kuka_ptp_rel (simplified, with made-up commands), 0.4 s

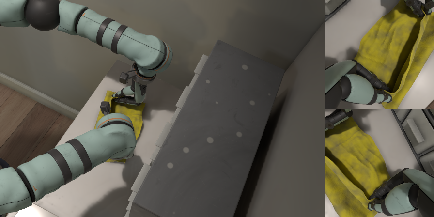R joints 109 14 -92 38 -95 87 -167, 612 60 22, -57 7 -82, 82 15 -56, 0, tips 14 34 105, 20 43 106, 6 39 106. L joints 88 40 -55 43 130 -128 50, 608 226 21, -75 9 -66, -61 30 73, 0, tips 14 -34 106, 19 -42 105, 2 -39 106. Torso joints 139. Camera 668 -277 874, 7 50 -86, 98 11 14

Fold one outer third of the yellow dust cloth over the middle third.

R: PTP_REL {A1 0.00, A2 0.03, A3 0.01, A4 0.05, A5 -0.01, A6 -0.01, A7 0.03}
L: PTP_REL {A1 -0.85, A2 1.45, A3 0.30, A4 3.39, A5 -0.24, A6 1.04, A7 0.92}
L: GRIP(0.4)
L: SET_thumb({thumb_x -0.6, thumb_y 14.9, thumb_z 5.0})
L: SET_index({index_x 1.4, index_y -12.6, index_z 5.0})
L: SET_middle({middle_x -1.0, middle_y -9.7, middle_z 2.3})
